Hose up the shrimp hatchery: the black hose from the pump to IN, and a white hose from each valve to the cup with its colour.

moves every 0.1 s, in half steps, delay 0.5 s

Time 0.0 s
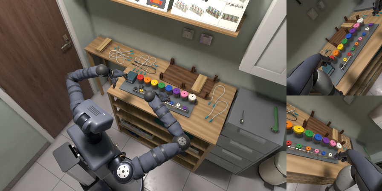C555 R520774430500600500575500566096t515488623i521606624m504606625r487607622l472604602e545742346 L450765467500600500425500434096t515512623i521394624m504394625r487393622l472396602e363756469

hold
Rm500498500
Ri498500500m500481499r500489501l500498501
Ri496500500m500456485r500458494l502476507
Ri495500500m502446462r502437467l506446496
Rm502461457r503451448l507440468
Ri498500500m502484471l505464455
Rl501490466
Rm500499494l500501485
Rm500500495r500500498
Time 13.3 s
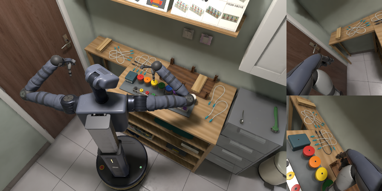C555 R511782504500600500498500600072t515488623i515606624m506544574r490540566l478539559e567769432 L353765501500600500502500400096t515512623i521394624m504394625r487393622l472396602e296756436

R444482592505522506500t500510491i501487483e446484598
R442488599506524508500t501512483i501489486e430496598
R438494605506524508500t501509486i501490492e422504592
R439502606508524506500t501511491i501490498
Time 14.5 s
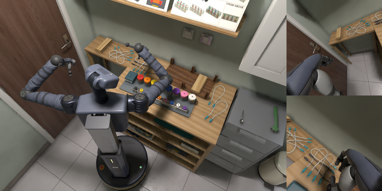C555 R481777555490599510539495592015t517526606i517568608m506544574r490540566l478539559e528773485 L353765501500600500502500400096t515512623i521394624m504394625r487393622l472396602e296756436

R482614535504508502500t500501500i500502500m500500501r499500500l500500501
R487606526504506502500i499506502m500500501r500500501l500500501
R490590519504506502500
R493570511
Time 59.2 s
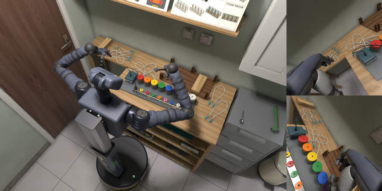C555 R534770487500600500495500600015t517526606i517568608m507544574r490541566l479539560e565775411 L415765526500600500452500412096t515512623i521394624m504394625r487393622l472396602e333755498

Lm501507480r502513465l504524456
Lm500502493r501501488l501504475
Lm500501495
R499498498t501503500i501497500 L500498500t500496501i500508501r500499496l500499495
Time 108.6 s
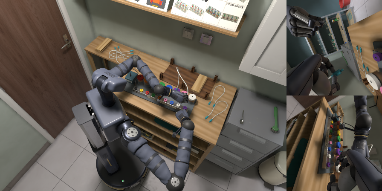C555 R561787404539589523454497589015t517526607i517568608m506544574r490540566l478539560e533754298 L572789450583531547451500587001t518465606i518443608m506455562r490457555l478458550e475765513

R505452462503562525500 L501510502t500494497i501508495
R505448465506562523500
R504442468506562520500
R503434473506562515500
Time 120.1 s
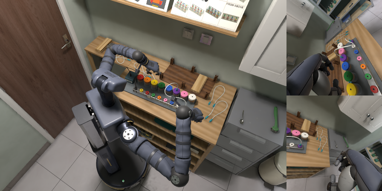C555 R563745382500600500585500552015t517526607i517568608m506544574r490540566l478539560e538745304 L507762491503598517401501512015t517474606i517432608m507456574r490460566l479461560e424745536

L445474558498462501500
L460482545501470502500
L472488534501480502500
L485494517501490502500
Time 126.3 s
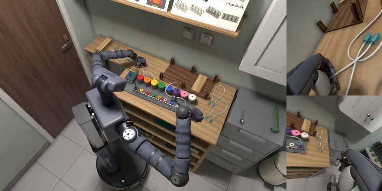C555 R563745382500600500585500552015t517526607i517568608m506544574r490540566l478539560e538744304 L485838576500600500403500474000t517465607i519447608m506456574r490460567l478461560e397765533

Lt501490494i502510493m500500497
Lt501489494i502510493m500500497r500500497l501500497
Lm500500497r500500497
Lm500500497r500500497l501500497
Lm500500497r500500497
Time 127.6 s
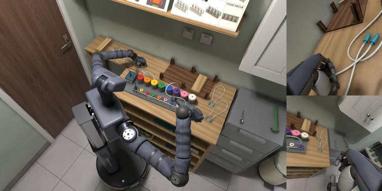C555 R563745382500600500585500552015t517526607i517568608m506544574r490540566l478539560e538744304 L485838576500600500403500474000t518463607i520449608m507456566r490459559l479461553e397765533

L500424510r499498499
L499424516
L500434517r500499500
L501448516e505482504
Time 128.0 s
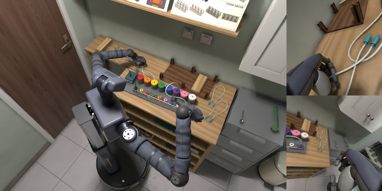C555 R563745382500600500585500552015t517526607i517568608m506544574r490540566l478539560e538744304 L485833576500600500403500474000t518463607i520449608m507455563r490458556l478459551e396763533

L501466512e507488503
L501482504
hold
hold
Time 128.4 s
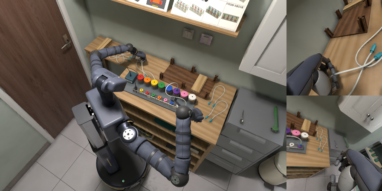C555 R563745382500600500585500552015t517526607i517568608m506544574r490540566l478539560e538744304 L485817579501600500403501474000t518463607i520449608m507455563r490457556l478459551e394760533

hold
L498500508500488500500
L498500518500476500500
L495498525500468500500
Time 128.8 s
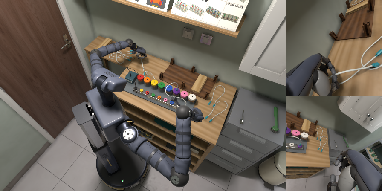C555 R563745382500600500585500552015t517526607i517568608m506544574r490540566l478539560e538744304 L485813580500600500403500474000t518463607i520449608m507455563r490457556l478459551e395758533

L495498528498464501500
L495496528501462502500
L496496529501462502500
L495496528500462500500
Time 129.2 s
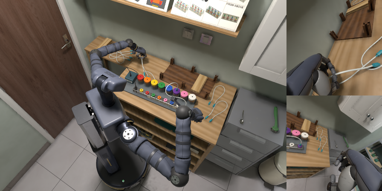C555 R563745382500600500585500552015t517526607i517568608m506544574r490540566l478539560e538744304 L485813582500600500406500466000t518463607i520449608m507455563r490457556l478459551e395758533

L495498528500462500500
L493498529500462500500
L495502528501462502500
L496520522503474501500
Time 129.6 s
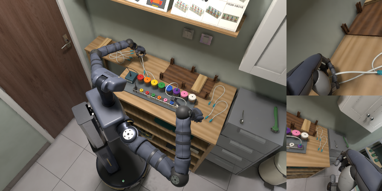C555 R563745382500600500585500552015t517526607i517568608m506544574r490540566l478539560e538744304 L484812587500600500417500445000t518463607i520449608m507455563r490457556l478459551e396758534

L496544515500486500500
L495560513
L496566512
L497568509e513512501
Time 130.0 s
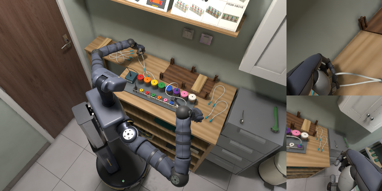C555 R563745382500600500585500552015t517526607i517568608m506544574r490540566l478539560e538744304 L483812594500600499435499424000t518463607i520449608m507455563r490457556l478459551e399759534

L496566508
L499556506502500499500
L498546501
L498526501
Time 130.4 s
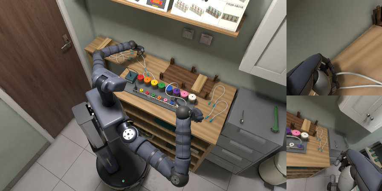C555 R563745382500600500585500552015t517526607i517568608m506544574r490540566l478539560e538744304 L482823597500600499443499418000t518463607i520449608m507455563r490457556l478459551e401762535

hold
hold
hold
hold
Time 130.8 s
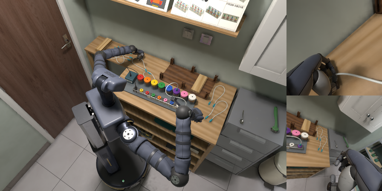C555 R563745382500600500585500552015t517526607i517568608m506544574r490540566l478539560e538744304 L482835599500600499443499418000t518463607i520449608m507455563r490457556l478459551e404765535

hold
Lt501492495i501507495m500500501r500501501l500500501
Lt500500498i499497498m500501505r500502504
Lt499509501i497486500m500501506r500502507l501502505
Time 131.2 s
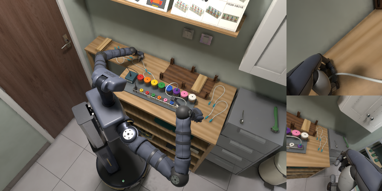C555 R563745382500600500585500552015t517526607i517568608m506544574r490540566l478539560e538744304 L481837599500600500443500418000t518463607i520449608m507455563r490457556l478459551e404765535

Lt499512501i497484501m500502508r500502508l501502507
Lt500511501i498487501m500502505
Lt500505500i500495500m500500505r500500502l500500504
Lt500501500r500500501
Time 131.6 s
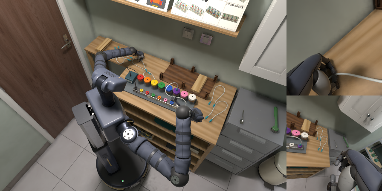C555 R563745382500600500585500552015t517526607i517568608m506544574r490540566l478539560e538744304 L481837599500600500443500418000t518463606i520448608m507455563r490458557l478459551e404765535

Lr500500501
hold
hold
L500496500
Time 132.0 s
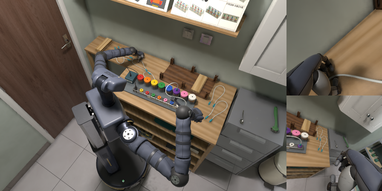C555 R563745382500600500585500552015t517526607i517568608m506544574r490540566l478539560e538744304 L481837599500600500443500418015t517475607i517431608m507458573r490460565l479461559e404765535

L500492500
L500482500
L500472500
L500462500
L500456500
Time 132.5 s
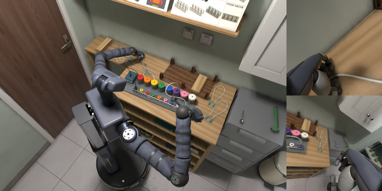C555 R563745382500600500585500552015t517526607i517568608m506544574r490540566l478539560e538744304 L481836599500600500443500418015t517475607i518432608m507457574r490460566l478461560e404765535

L498462508
L498478521
L499490523
L500496514
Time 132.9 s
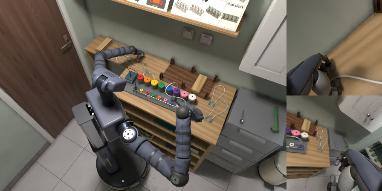C555 R563745382500600500585500552015t517526607i517568608m506544574r490540566l478539560e538744304 L482830599500600500443500418015t517475607i518432608m507457574r490460566l478461560e403764535

hold
hold
L499498496500502500500t500499500i500501500
L504490485499508498500t500498499i500502499
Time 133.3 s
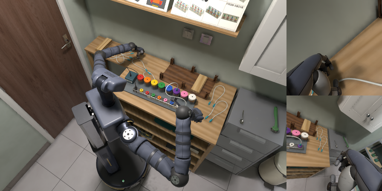C555 R563745382500600500585500552015t517526607i517568608m506544574r490540566l478539560e538744304 L481825602500600500443500418015t517475607i518432608m507457574r490460566l478461560e404763535

L511482473498514497500t500495498i500505498m500500498r500500498l501500498
L515478458495524493500t500499500i500501500m499500500r500499500l501500500
L521480442492532491500t500497499i500503499m500500499r500500499l500500499
L525486424489540491500t500501500i500500501m500500501r500500501l500500501
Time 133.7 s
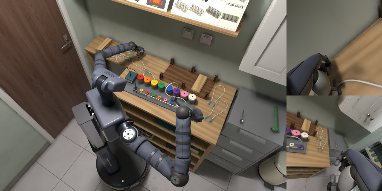C555 R563745382500600500585500552015t517526607i517568608m506544574r490540566l478539560e538744304 L481825602500600500443500418015t517474607i518432608m507457574r490460566l478461560e404763535

L532492412488544489500t500497499i500504499m500500499r500500499l500500499
L534498408486546490500t500500501i500501500m500500501r500500501l500501500
L530500411484546491500t500501501i500499501
L526510426487538495500l500500501e506502501
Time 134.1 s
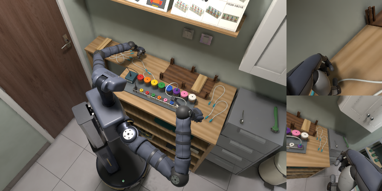C555 R563745382500600500585500552015t517526607i517568608m506544574r490540566l478539560e538744304 L485821592504600495427500431009t517471606i518435607m506457573r490460565l479460559e400761534

L520522445489528495500
L513532469493516497500
L504534488497508499500
L501522497
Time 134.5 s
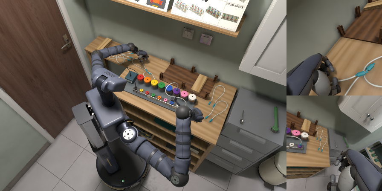C555 R563745382500600500585500552015t517526607i517568608m506544574r490540566l478539560e538744304 L491820574507599485411500455009t517470606i518436607m506457574r490460566l478461559e397762534

hold
hold
hold
L501514497499496498500
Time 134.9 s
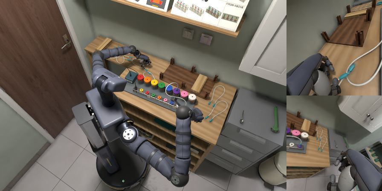C555 R563745382500600500585500552015t517526607i517568608m506544574r490540566l478539560e538744304 L494826566506598479405500468010t517471606i518435608m506457574r490460566l478461560e399763534

L503528493499492498500
L503536491497492499500
L505536489
L504532492500498500500
L502522496
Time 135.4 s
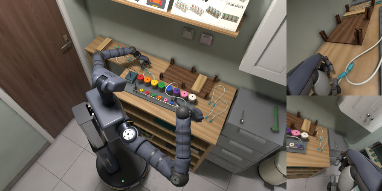C555 R563745382500600500585500552015t517526607i517568608m506544574r490540566l478539560e538744304 L494827566507598479405500468010t517471606i518435608m506457574r490460566l478461560e399764534

L501510497500498500500
hold
hold
hold
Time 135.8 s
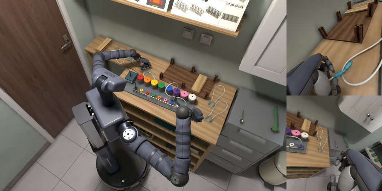C555 R563745382500600500585500552015t517526607i517568608m506544574r490540566l478539560e538744304 L495835564508597478407500464010t517471606i518435608m506457574r490460566l478461560e400766534

hold
Lt500496500i500504500
Lt500495500i500505500
Li500505500
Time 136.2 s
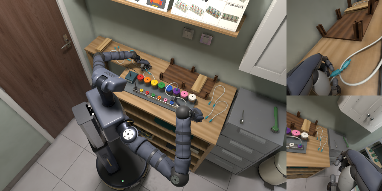C555 R563745382500600500585500552015t517526607i517568608m506544574r490540566l478539560e538744304 L495837564508597478407500463010t517471606i518435608m506457574r490460566l478461560e400766534

Li501505500
Lt500498500i501505500
Lt501500499i501503498
Lt501493495i501509494m500500498r500500498l501500498
Lt502485491i503514490m500500497r500500497
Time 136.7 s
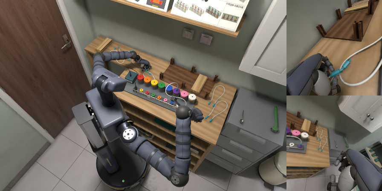C555 R563745382500600500585500552015t517526607i517568608m506544574r490540566l478539560e538744304 L495837564508597478407500463005t517468606i518439608m506457574r490460566l478461560e400766534

Lt502484491i503514491m500500497r500500497l501500497
Lt502483492i503516491m500500497r500500497
L499488498499498498500m500500497r500500497l501500497
L501468497497498499500m500500497r500500497
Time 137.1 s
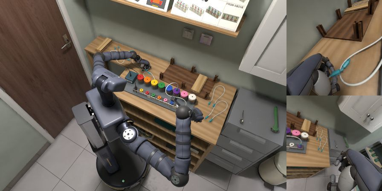C555 R563745382500600500585500552015t517526607i517568608m506544574r490540566l478539560e538744304 L495836564508597478407500463002t518467606i518443607m506457574r490460566l479461559e400766534

L505448489494496499500m500500497r500500497l500500498
L508432480491494497500m500500497r500500497l500500498
L514426471487492495500
L517424464483490493500m500500497r500499498l500499498
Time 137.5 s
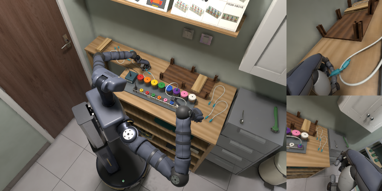C555 R563745382500600500585500552015t517526607i517568608m506544574r490540566l478539560e538744304 L495836564509597478407500463000t517465605i519443607m506457569r490460562l479461556e400766534

L519426457479488490500
L521430454476486487500
L523434450476484487500m500499499r499499499l500499499
L524436444475484485500
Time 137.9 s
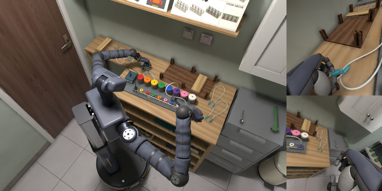C555 R563745382500600500585500552015t517526607i517568608m506544574r490540566l478539560e538744304 L497823560512595472409500459000t517465605i519443607m506457566r490460558l479461553e397763534

L526440443474484484500
L528448439473482482500t503484491m500499500r500498499l500499500
L530454435472480481500
L529456433472480478500
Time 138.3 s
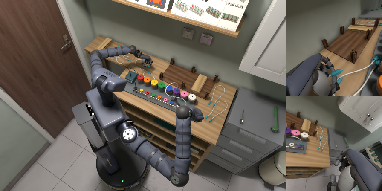C555 R563745382500600500585500552015t517526607i517568608m506544574r490540566l478539560e538744304 L502807549523588459414500450000t517465605i519443607m506456563r490459557l479459552e394760533

L525448441475482478500
L520434452481484484500e493486500
L514422468486488487500
L511414478492490491500
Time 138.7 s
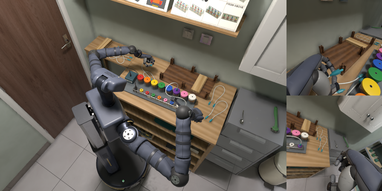C555 R563745382500600500585500552015t517526607i517568608m506544574r490540566l478539560e538744304 L509795536540575448421500439001t517465605i519443607m506455563r490457556l478458551e391758532

L507414485494492495500
L505410489495494496500
L503410493496496498500
L501410494499496498500
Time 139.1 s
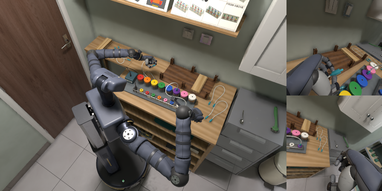C555 R563745382500600500585500552015t517526607i517568608m506544574r490540566l478539560e538744304 L514781526556561444429500430001t517465605i519443607m506455563r490457556l478458551e389756532

L501410497499496498500
L502410499500496500500
L500408500e529480507
L500408500500498500500e532474507
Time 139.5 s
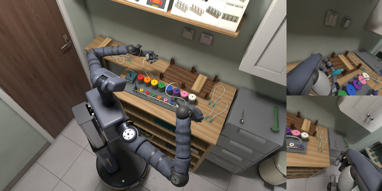C555 R563745382500600500585500552015t517526607i517568608m506544574r490540566l478539560e538744304 L515762523560557445432500426001t517465605i519443607m506455563r490457556l478458551e391754532

L500408500500496500500
L500410500
L500410500500498500500
L500410500500498500500
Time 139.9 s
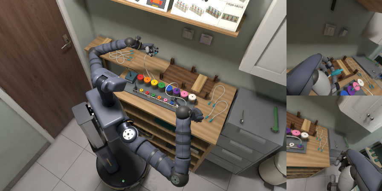C555 R563745382500600500585500552015t517526607i517568608m506544574r490540566l478539560e538744304 L515743523562557446434500424001t517465605i519443607m506455563r490457556l478458551e396751534

L500410500
L502410499502498499500
L502410499e543452495
L500410500500498500500
